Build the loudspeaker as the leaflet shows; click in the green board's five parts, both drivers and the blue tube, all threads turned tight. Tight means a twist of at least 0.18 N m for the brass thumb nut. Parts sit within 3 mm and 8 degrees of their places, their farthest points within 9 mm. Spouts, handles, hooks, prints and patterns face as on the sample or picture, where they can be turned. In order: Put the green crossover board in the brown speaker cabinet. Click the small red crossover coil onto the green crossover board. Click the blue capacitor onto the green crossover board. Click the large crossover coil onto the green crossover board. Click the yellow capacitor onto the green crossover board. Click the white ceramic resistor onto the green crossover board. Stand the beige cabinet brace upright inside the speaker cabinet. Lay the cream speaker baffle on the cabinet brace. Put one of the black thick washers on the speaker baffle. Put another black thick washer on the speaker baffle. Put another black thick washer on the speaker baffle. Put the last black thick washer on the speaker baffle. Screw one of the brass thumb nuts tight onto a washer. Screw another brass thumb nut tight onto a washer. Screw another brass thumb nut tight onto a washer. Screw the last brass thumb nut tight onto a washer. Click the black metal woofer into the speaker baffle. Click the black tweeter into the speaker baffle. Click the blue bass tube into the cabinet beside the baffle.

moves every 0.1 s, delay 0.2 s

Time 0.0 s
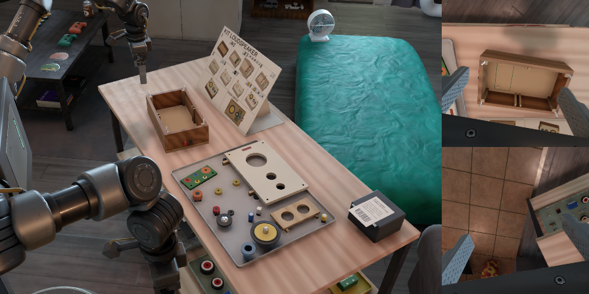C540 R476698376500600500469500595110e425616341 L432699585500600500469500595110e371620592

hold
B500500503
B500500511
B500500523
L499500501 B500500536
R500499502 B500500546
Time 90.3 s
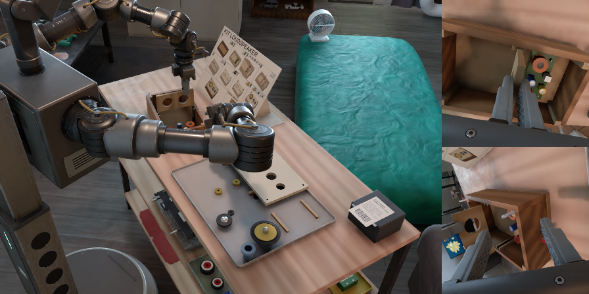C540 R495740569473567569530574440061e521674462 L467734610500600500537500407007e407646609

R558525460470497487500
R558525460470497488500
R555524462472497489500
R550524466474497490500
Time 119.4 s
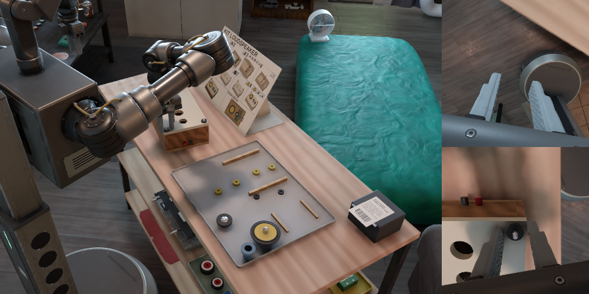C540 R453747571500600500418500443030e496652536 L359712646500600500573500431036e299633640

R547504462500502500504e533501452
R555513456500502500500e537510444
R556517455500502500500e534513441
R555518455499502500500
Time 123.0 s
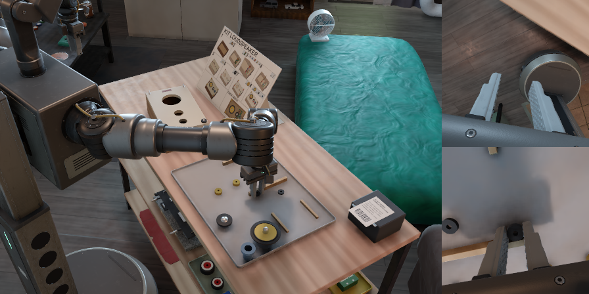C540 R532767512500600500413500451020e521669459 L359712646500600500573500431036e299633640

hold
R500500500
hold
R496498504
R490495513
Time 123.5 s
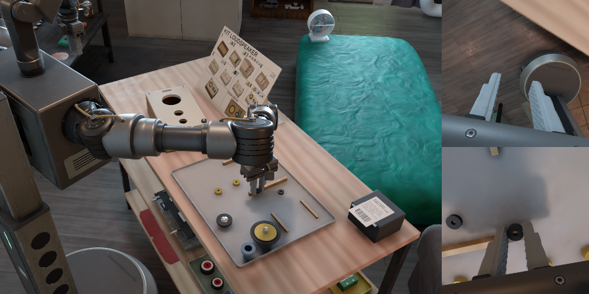C540 R532764512500600500413500451020e521668459 L359712646500600500573500431036e299633640

R482491526
R473487539e503488535
R466484547
R463482551
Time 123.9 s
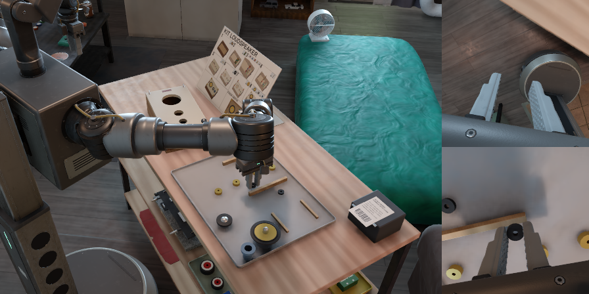C540 R527762518500600500413500451020e521667462 L360712646500600500573500431036e299633640

R461482553
R461482554
R461482554e491486558
R462482554e487485558
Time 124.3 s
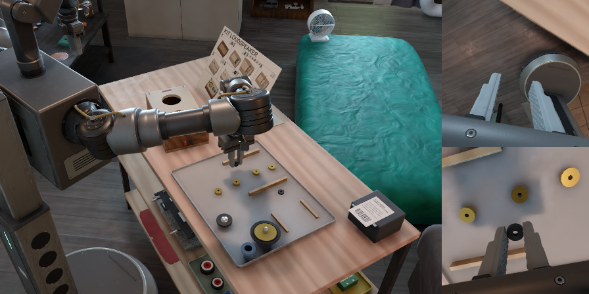C540 R512755538500600500413500451020e521662480 L359712646500600500573500431036e299634640

R462481554e483485557
R461482553e478484557
R461481553e473478555
R462481554e469480555
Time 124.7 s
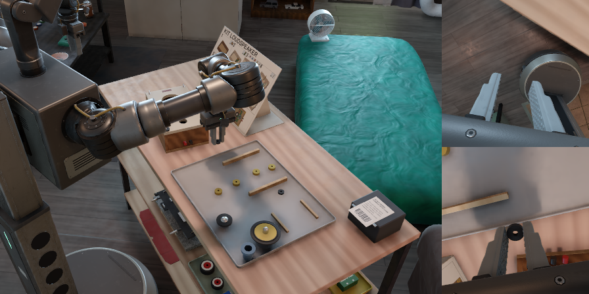C540 R496748559500600500413500451020e516657503 L359712646500600500573500431036e300633640

R462481554e467486552
R462482553e465490549
R462482553
R462482553
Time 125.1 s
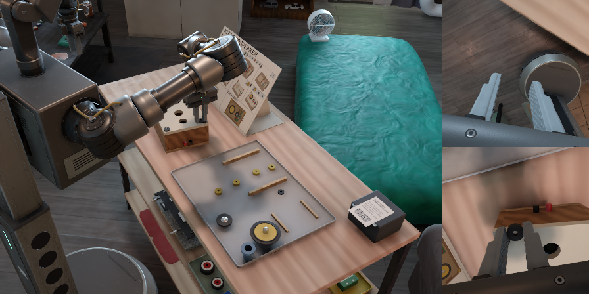C540 R481741579500600500413500451020e504650524 L359712646500600500573500431036e299633640

R462483552e452489544
R464483550e448486540
R469485543e453490533
R478489531e466497523
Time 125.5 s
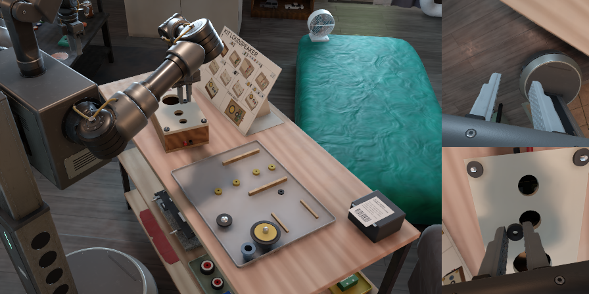C540 R466734600500600499413499451020e487646542 L360712646500600500573500431036e299633640

R487494518e479499513
R496497507
R500499501
hold
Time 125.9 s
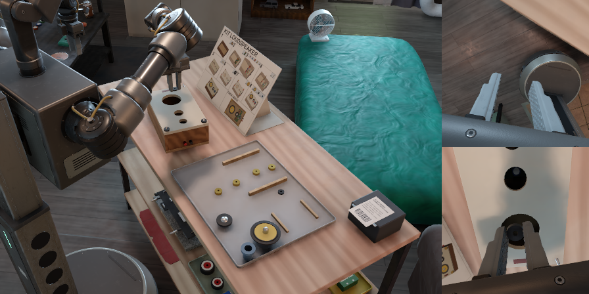C540 R457730611500600500413500451020e472644552 L359712646500600500573500431036e299633640

hold
B500500501
B500500511
B500500528
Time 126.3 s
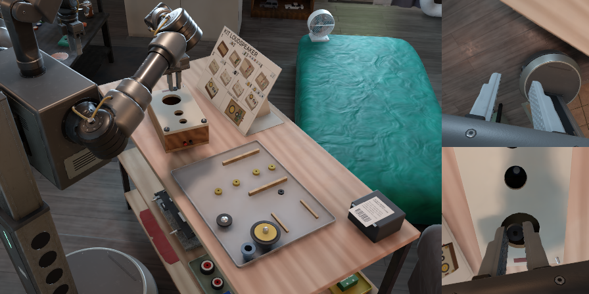C540 R457730611500600500413500451020e471643552 L359712646500600500573500431036e299633640

R498500500 B500500546
L496500500 B500500557
R496499502500499499500 B500500560
R499499501 B500500556
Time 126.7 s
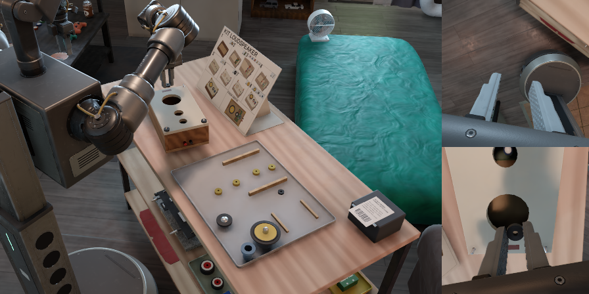C540 R447730619500600500418500443020e468644559 L347712645500600500579500438036e290633634

B500500543
B500500525
R503500499 L503500500
R504501499 L504500500
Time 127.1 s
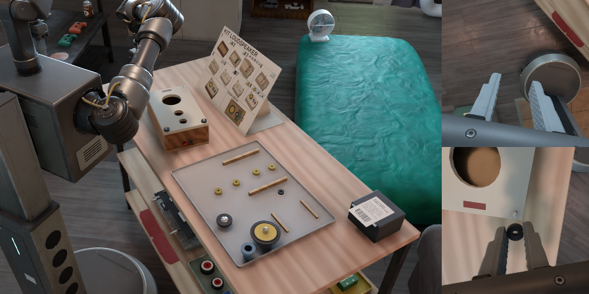C540 R428730629501600500428501431020e457643575 L325712640500600500587500451036e270634620

hold
R500500499
L499500500
hold
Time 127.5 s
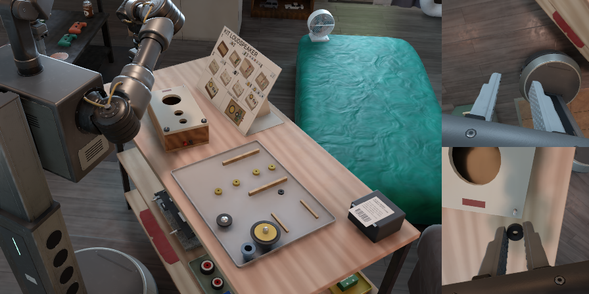C540 R429730630500600500428500430020e457644576 L325712640500600500587500451036e269633619

hold
hold
R501505500
R501511499
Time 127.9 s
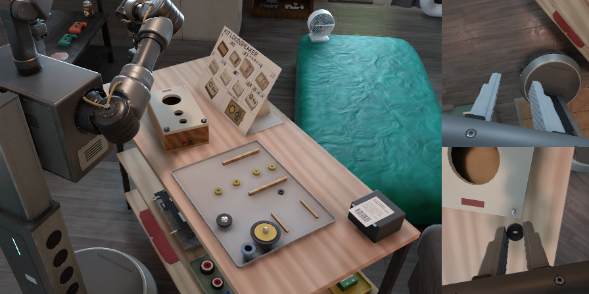C540 R429730629500600500428500430020e457643576 L325712640500600500587500451036e269634619

R502513499
R502512500
hold
R500503500
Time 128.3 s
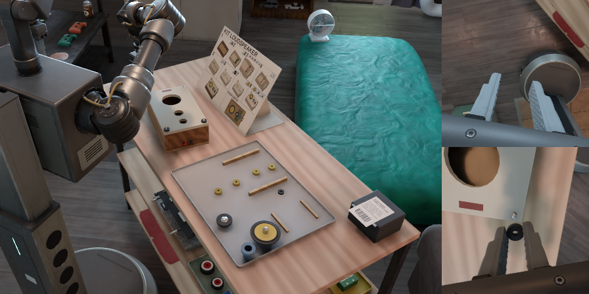C540 R429734629500600500428500430020e457645576 L325712640500600500587500451036e269634619

hold
hold
R500508500
R501516500
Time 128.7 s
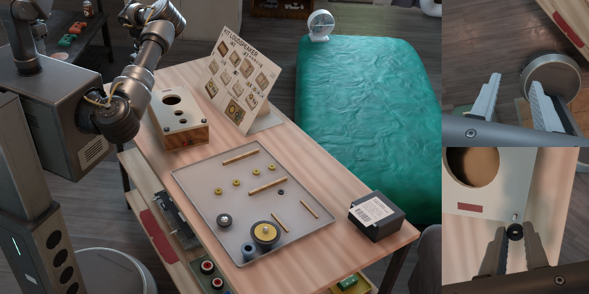C540 R429735629500600500428500430020e458647577 L325712640500600500587500451036e269634619

R501521500
R500520500
R500516500
R500512499
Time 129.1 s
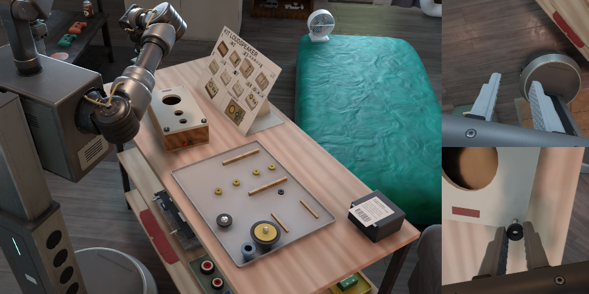C540 R429741629500600500428500430020e458650578 L325712640500600500587500451036e269634619

R500511499
R500511500
R500508500
hold
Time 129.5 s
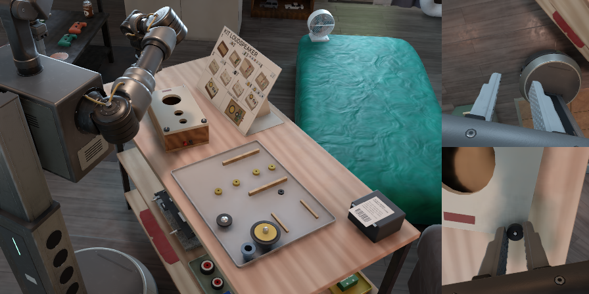C540 R429746629500600500428500430020e458654579 L325712640500600500587500451036e269634619

hold
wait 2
R500500500500500500511
hold
hold
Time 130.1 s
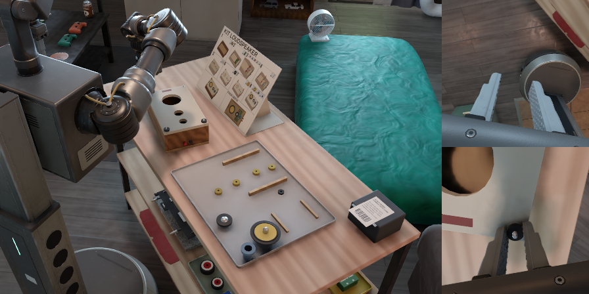C540 R429747629500600500428500430020e458655579 L325712640500600500587500451036e269634619

hold
R501498499
R504491496
R510483490
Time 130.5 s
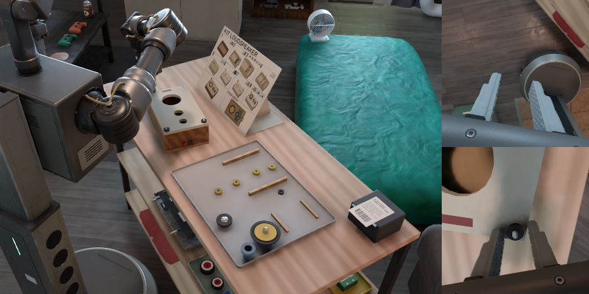C540 R429747630500600500428500430031e458655579 L325712640500600500587500451036e269634619

R525483477e532480482
R539489463500500501504
R549493453
R552494450
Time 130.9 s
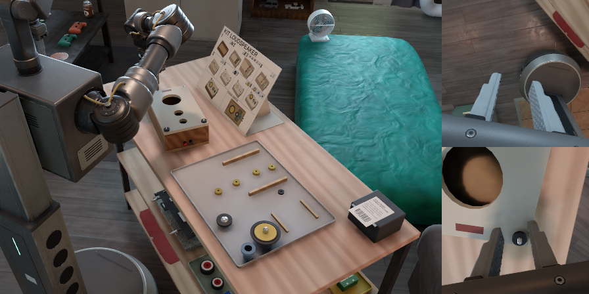C540 R435742624501600500428501430031e464651576 L325712640500600500587500451036e269634619

R553494450e554489457
R552496450
R552497450
R552498450
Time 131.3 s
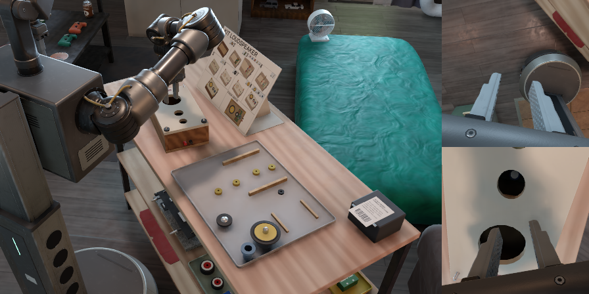C540 R456740605500600501428500430035e488646562 L325712640500600500587500451036e269634619

R554499450e540497446
R553500450e535498444
R552500450
R552500449
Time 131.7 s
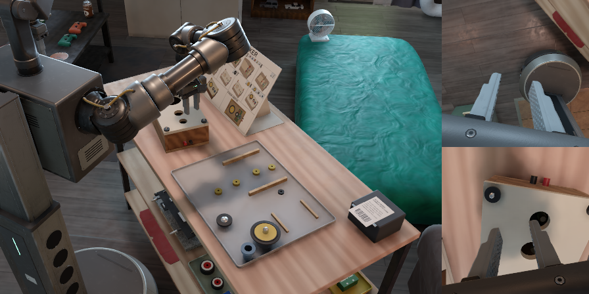C540 R477739587499600501428500430035e506645542 L325712640500600500587500451036e269634619

R552499450
R552500450e520507438
R552501451e515509439
R552502451e512513439
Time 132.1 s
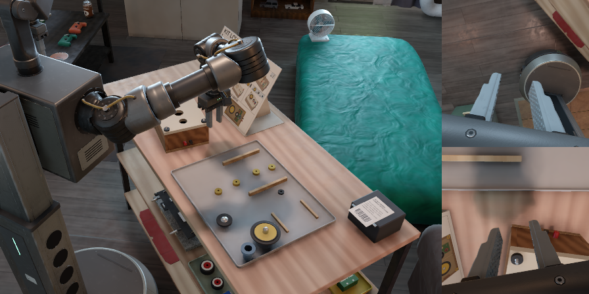C540 R495739570499600501428500430035e519647518 L325712640500600500587500451036e269634619

R551507451e509518443
R551513451e506521447
R550522453e503523455
R549528455
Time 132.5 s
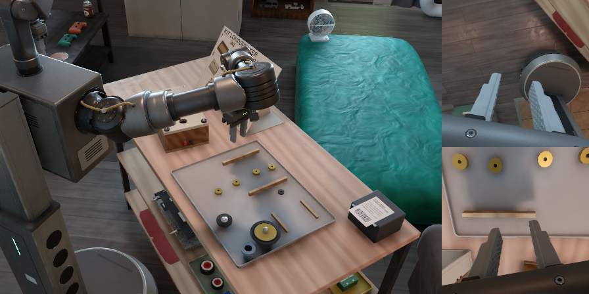C540 R518741549499600501428500430035e524652494 L325712640500600500587500451036e269634619

R547533457
R545535458e500534469
R543537459e499532474
R540537462e499528481
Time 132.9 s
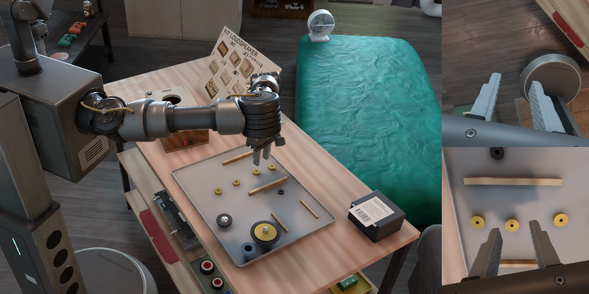C540 R537752532499600500428499430035e526662477 L325712640500600500587500451036e269634619

R530532473e499517492
R518524485e501512496
R508513495
hold
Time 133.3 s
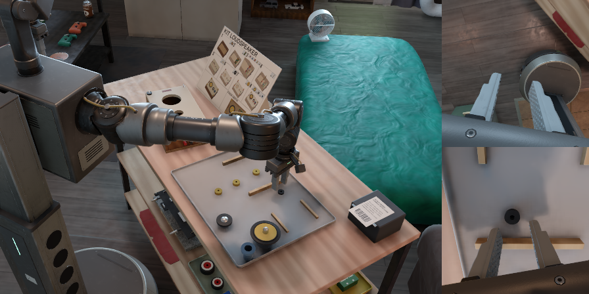C540 R551766519499600500428499430035e525672469 L325712640500600500587500451036e269634619

R501501500
R500500500500500499500
hold
hold
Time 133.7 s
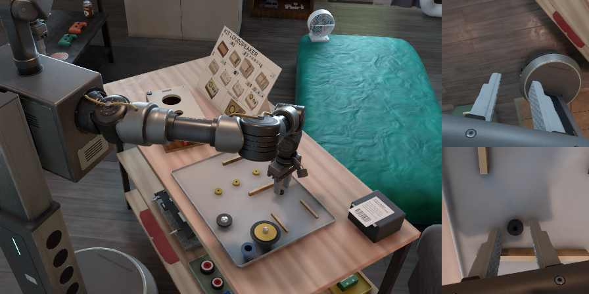C540 R552768518499600500428500430035e525674469 L325712640500600500587500451036e269633619

R500505501
R500510501500500500492
R500509500
hold
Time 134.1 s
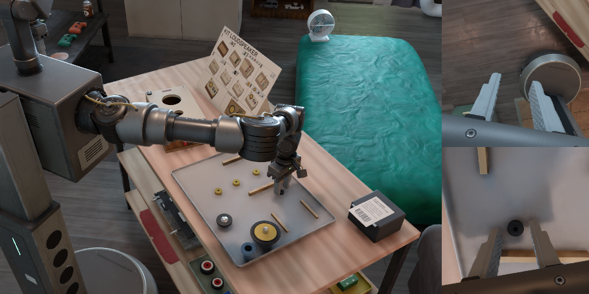C540 R552768518500600500428500430035e525674469 L325712640500600500587500451036e269633619

hold
hold
R500500500
R500500500500500500492
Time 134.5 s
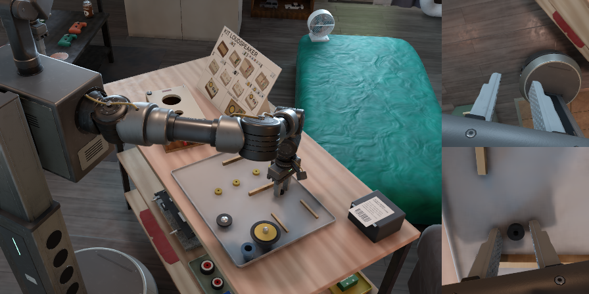C540 R552771518500600500428500430032e526675470 L325712640500600500587500451036e269633619

hold
R500500500500500500492
hold
R500499500500500500492
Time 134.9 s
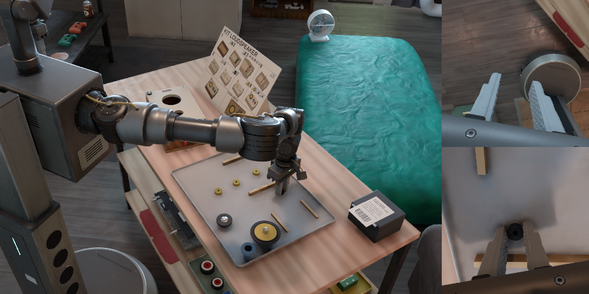C540 R552771518500600500428500430020e526675470 L325712640500600500587500451036e269633619

R500493500
R500485500
R500482500
R499483500
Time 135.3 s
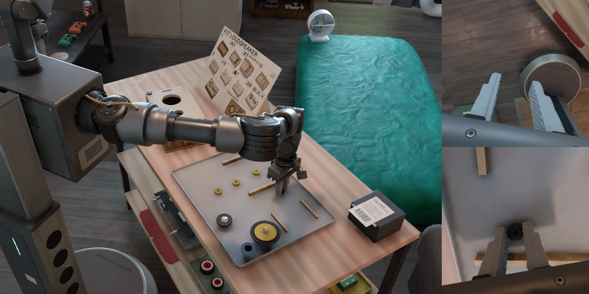C540 R552769518500600500428500430020e526675470 L325712640500600500587500451036e269633619

R500490500
R500496500
hold
hold
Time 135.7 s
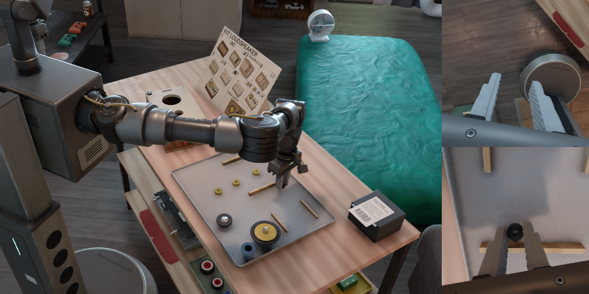C540 R552764518500600500428500430020e525674468 L325712640500600500587500451036e269633619

R494497509
R486495520
R476492535
R469490546
R464488553
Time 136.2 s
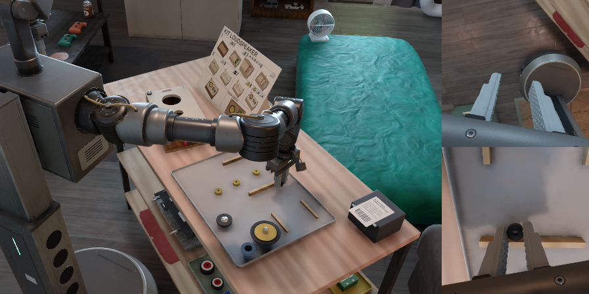C540 R550763521500600500428500430020e526673470 L325712640500600500587500451036e269633619

R462487555
R461486556
R461487556e500486551
R461487556e497486553
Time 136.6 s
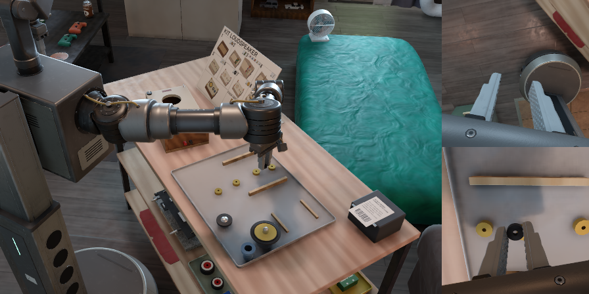C540 R536759540501600500428500430020e527670484 L325712640500600500587500451036e269633619

R461487556e493484556
R461487555e488481558
R461487556e484481559
R462487556e481485557
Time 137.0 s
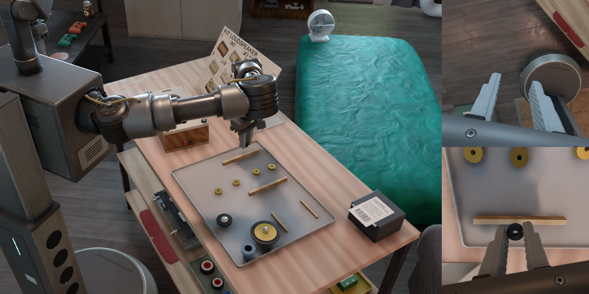C540 R521754562500600500428500430020e526664505 L325712640500600500587500451036e269633619

R462487557e478489556
R461487556
R461487556
R461487556e464487554
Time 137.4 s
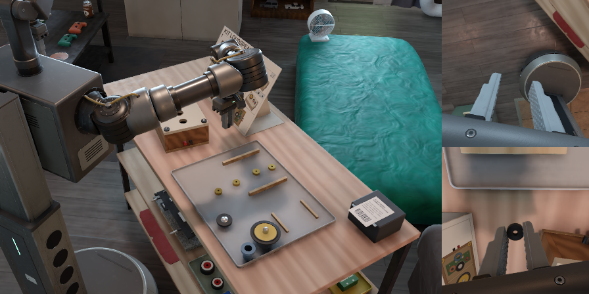C540 R507749580500600500428500430020e518658528 L325712640500600500587500451036e269633619

R461487555e459485552
R462486556e455488550
R462487556e452494548
R462487556
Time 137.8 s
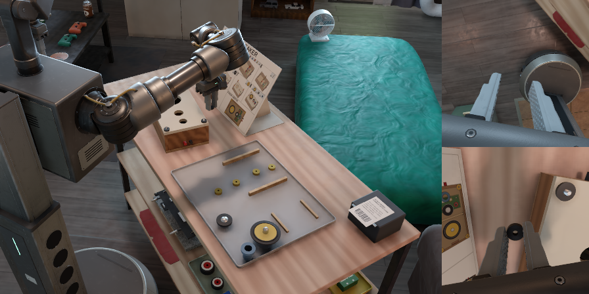C540 R490744605500600500428500430020e504654549 L325712640500600500587500451036e269633619

R462487555
R463488553
R466489549
R473491539
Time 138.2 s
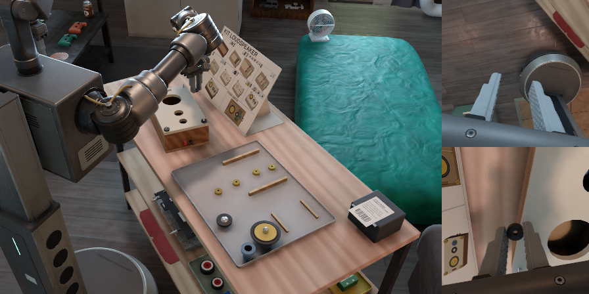C540 R474739626500600500428500430020e483653567 L325712640500600500587500451036e269633619

R482493527
R492496514
hold
hold
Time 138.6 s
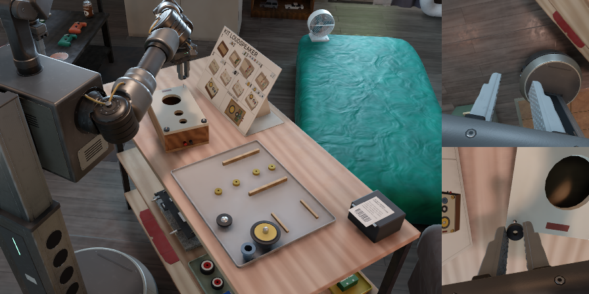C540 R462735641500600500428500430020e459657579 L325712640500600500587500451036e269634619

R501500500
hold
hold
R500508500
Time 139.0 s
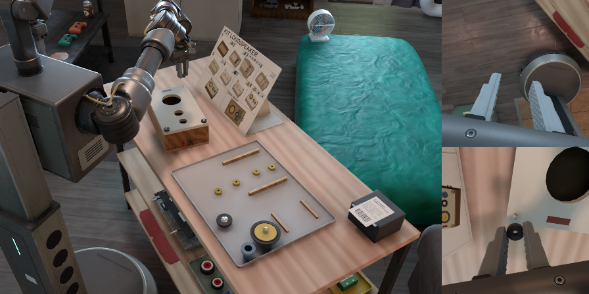C540 R462735643500600500428500430020e457657580 L325712640500600500587500451036e269634619

R500516500
R501522500
R501521500
R500516500
